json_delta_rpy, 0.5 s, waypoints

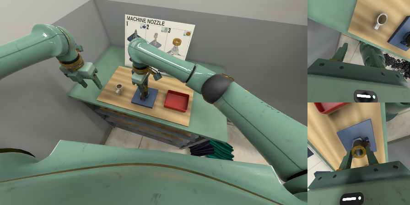R 463 96 111, 0 0 -100, -96 29 0, 41. L 407 330 162, 0 1 -100, 0 -100 -1, 64. Base. Camera 135 8 547, 49 5 -87, 11 -99 0

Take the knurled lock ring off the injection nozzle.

{"right": {"position": {"x": 1.2, "y": -0.6, "z": 0.2}, "rotation": {"roll": -0.1, "pitch": -0.1, "yaw": -30.9}, "grip": 0.47}, "left": {"position": {"x": 0.3, "y": 0.0, "z": -0.1}}}
